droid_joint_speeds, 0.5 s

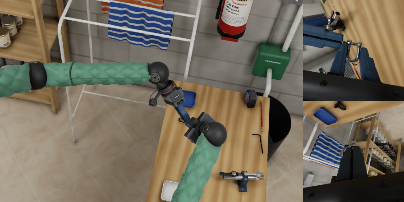R joints 47 28 -36 85 -99 78 100, 914 -114 195, 13 70 -70, -89 -22 -40, 2. L joints 54 19 -50 82 74 -65 39, 923 -77 186, 20 -71 -68, 14 70 -70, 23. Torso joints 777. Camera 183 -776 1619, 38 47 -80, 83 -56 6

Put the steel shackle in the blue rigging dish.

[0.00, 0.00, 0.00, 0.00, 0.00, 0.00, 0.00, 0.73, 0.00, 0.00, 0.00, 0.00, 0.00, 0.00, 0.00, 1.00, 0.000]
